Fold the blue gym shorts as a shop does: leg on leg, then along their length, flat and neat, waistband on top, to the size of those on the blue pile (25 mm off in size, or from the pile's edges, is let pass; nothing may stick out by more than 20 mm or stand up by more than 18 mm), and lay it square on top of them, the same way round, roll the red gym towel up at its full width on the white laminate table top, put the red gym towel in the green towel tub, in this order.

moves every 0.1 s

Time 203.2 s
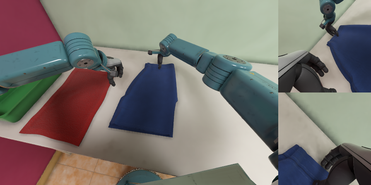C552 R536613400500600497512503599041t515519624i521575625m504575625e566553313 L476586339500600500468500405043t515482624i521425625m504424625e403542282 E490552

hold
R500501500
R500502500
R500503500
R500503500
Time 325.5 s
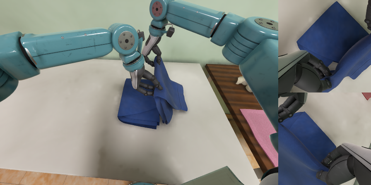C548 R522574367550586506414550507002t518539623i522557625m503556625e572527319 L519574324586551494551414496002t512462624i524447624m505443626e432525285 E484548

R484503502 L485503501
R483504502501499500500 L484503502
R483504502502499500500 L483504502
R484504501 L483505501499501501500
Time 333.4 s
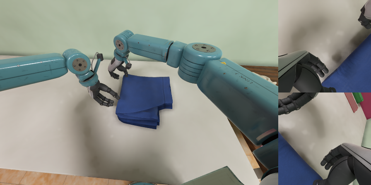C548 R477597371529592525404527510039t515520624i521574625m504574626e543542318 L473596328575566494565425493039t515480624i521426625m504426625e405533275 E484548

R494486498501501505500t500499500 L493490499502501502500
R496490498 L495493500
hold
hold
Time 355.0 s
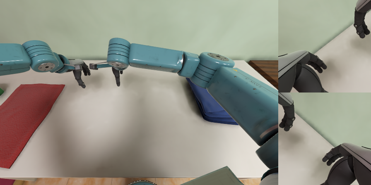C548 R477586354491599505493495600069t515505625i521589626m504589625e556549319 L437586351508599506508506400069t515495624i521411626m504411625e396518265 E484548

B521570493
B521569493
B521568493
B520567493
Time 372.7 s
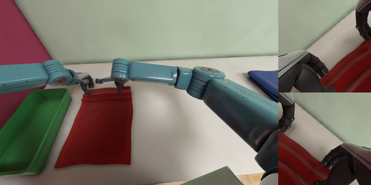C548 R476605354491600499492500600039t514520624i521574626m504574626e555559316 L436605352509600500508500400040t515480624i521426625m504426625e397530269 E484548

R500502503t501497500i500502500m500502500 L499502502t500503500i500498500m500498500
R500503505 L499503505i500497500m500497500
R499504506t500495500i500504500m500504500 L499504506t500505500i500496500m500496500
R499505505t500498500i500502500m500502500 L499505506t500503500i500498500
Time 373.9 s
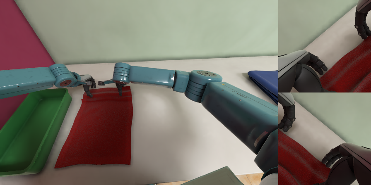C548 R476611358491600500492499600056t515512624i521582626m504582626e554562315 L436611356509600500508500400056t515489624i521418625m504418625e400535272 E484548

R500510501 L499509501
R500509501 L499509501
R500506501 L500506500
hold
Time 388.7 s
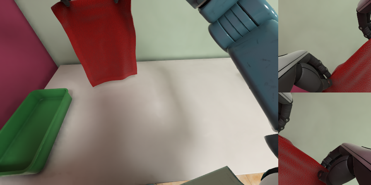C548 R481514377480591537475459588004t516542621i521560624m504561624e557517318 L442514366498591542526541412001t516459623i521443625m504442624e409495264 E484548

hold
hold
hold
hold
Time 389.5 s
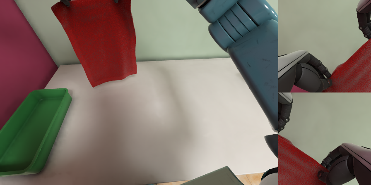C548 R481514377480591537475459588004t516542621i521560624m504561624e557517318 L442514366498591542526541412001t516459623i521443625m504442624e409495264 E484548

hold
hold
hold
hold
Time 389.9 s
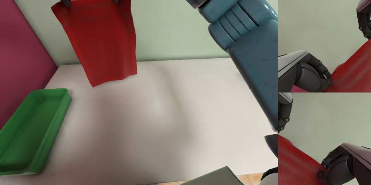C548 R481514377480591537475459588004t516542621i521560624m504561624e557517318 L442514366498591542526541412001t516459623i521443625m504442624e409495264 E484548

hold
hold
hold
hold
B497498497
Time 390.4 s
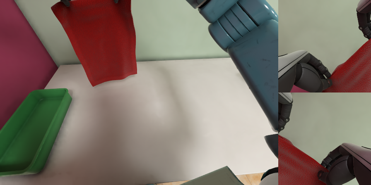C548 R481514377480591537475459588004t516542621i521560624m504561624e557517318 L442514366498591542526541412001t516459623i521443625m504442624e409495264 E484548

B487493489
B473487479
B461482469
B452478463
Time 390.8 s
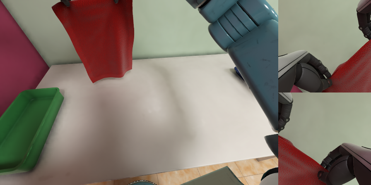C548 R481514377480591537475459588004t516542621i521560624m504561624e557517318 L442514366498591542526541412001t516459623i521443625m504442624e410495264 E484548

B449476460
B450477461
B456480465
B466484472
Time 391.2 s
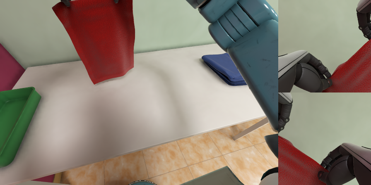C548 R481514377480591537475459588004t516542621i521560624m504561624e556518318 L442513366497591542526541412001t516459623i521443625m504442624e409495264 E484548

B479490482
B492496493
hold
hold
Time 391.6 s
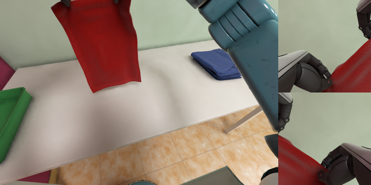C548 R481514377480591537475459588004t516542621i521560624m504561624e557518318 L442514366498591542526541412001t516459623i521443625m504442624e409495264 E484548

hold
hold
hold
hold
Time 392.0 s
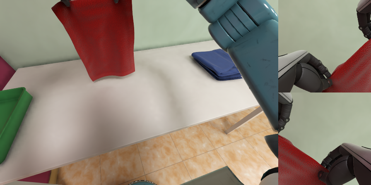C548 R481514377480591537475459588004t516542621i521560624m504561624e557517318 L442514366498591542526541412001t516459623i521443625m504442624e409495264 E484548

hold
hold
E502500
E517502
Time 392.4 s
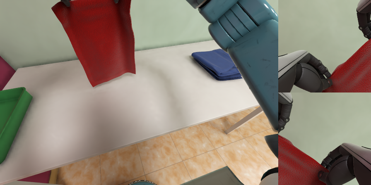C548 R481514377480591537475459588004t516542621i521560624m504561624e557517318 L442514366498591542526541412001t516459623i521443625m504442624e409495264 E484548

E541505
E560507
E561507
E541505
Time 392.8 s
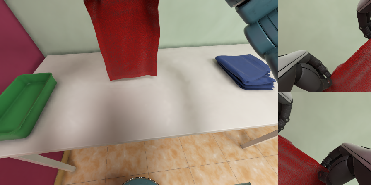C549 R512513379488591540493459591004t516542621i521560624m504561624e574517305 L471513376506591541507541409001t516459623i521443625m504442624e418494283 E496549

hold
hold
hold
hold
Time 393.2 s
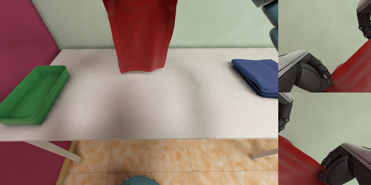C550 R522513378491591541500459591004t516542621i521560624m504561624e579517300 L482513378509591541501541409001t516459623i521443625m504442624e422494289 E500550

hold
hold
hold
hold
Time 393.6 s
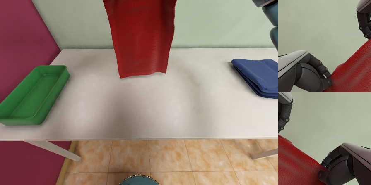C550 R522513378491591541500459591004t516542621i521560624m504561624e579517300 L482513378509591541501541409001t516459623i521443625m504442624e422494289 E500550

hold
hold
hold
hold
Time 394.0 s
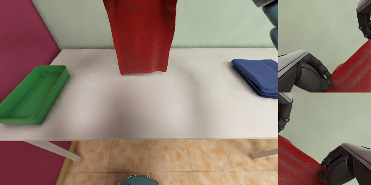C550 R522513378491591541500459591004t516542621i521560624m504561624e579517300 L482513378509591541501541409001t516459623i521443625m504442624e422494289 E500550

hold
hold
hold
hold
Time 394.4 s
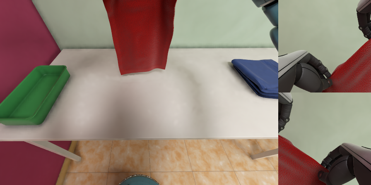C550 R522513378491591541500459591004t516542621i521560624m504561624e579517300 L482513378509591541501541409001t516459623i521443625m504442624e422494289 E500550

hold
hold
hold
hold
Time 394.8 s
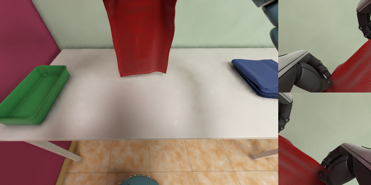C550 R522513378491591541500459591004t516542621i521560624m504561624e579517300 L482513378509591541501541409001t516459623i521443625m504442624e422494289 E500550

hold
hold
hold
hold
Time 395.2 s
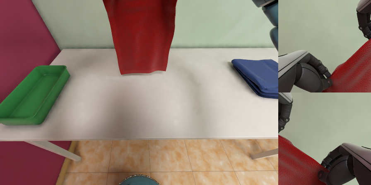C550 R522513378491591541500459591004t516542621i521560624m504561624e579517300 L482513378509591541501541409001t516459623i521443625m504442624e422494289 E500550

hold
hold
hold
hold
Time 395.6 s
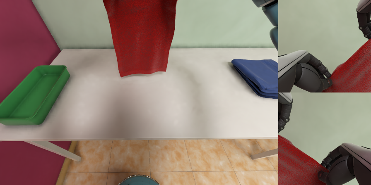C550 R522513378491591541500459591004t516542621i521560624m504561624e579517300 L482513378509591541501541409001t516459623i521443625m504442624e422494289 E500550

hold
R500500503 L500500503
R500501507501500500500 L500501508501500500500
R500502513502500500500 L500502513502500500500
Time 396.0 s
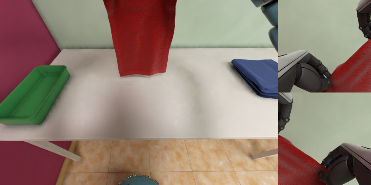C550 R522513379491591541500459591004t516542621i521560624m504561624e578517300 L482513379509591541501541409001t516459623i521443625m504442624e423495289 E500550

R500503517502500500500 L500503516
R500505519502500500500 L500505519502500500500
R499506520503500500500 L500507521503500501500
R499508521503500500500 L500508522504500501500
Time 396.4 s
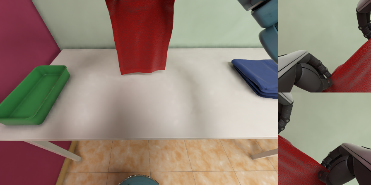C550 R522515387491589544500456590004t516542621i521560624m504561624e575518301 L482515387509590544500544410001t516459623i521443625m504442624e427498292 E500550

R500508521503500500500 L500509521503500500500
R500510521503500500500 L499510521503500500500
R500512521503500500500 L500511521503500500500
R500514520503500500500 L500514520503500500500
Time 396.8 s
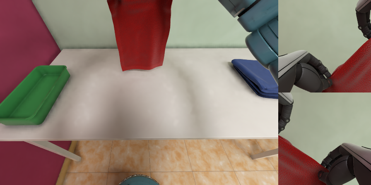C550 R522519396491588547500453588003t516542621i521560624m504561624e570520302 L481519396508588547500547412001t516459623i521443625m504442624e432503296 E500550

R500515517503500500500 L500515517
R500514508 L500514508e503504501
R500511497499500500500 L500511497e495499500
R501508486498500500500 L500508485499500500500e485495496
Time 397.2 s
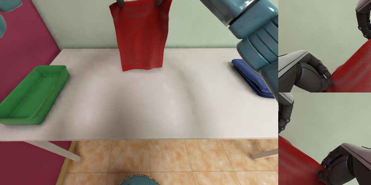C550 R522525400491587548500451587003t516542621i521560624m504561624e569524303 L482525400508587549500549413001t516459623i521443625m504442624e433506297 E500550

R500507477498500500500 L499508477498500500500
R500508475497500500500e521505497 L500507475497500500500
R500508475496500500500e519502496 L500508475496500500500
R500508476496500500500 L500508477496500500500
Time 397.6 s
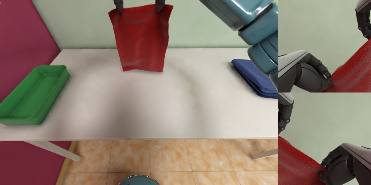C550 R522529390491589545500454589004t516542621i521560624m504561624e578526302 L482529390509589545500545411001t516459623i521443625m504442624e425503295 E500550

R500509478496500500500 L499508478496500500500
R500509479496500500500 L500509479496500500500
R501510479496500500500 L500510479496500500500
R500510480496500500500 L500510480496500500500
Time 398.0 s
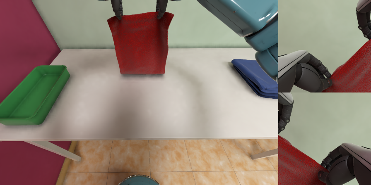C550 R522533381491591541499459591004t516542621i521560624m504561624e583528301 L481533381509591541501541409001t516459623i521443625m504442624e420502292 E500550

R500510481496500500500 L500510480496500500500
R500511482495500500500m500497499 L500511481495500500500e494496496
R500512482494500500500 L500512482494500500500
R500513482494500500500 L500513483494500500500
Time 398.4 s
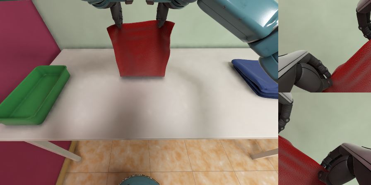C550 R522538373491593534500465594004t516542621i521560624m504561624e586531300 L482537372509593535501535406001t516459623i521443625m504443624e416501291 E500550

R500514483494500500500t501506498 L500515483494500500500
R500515484494500500500 L500516484494500500500
R501515484494500500500 L500516484494500500500
R500516484494500500500 L500516484494500501500
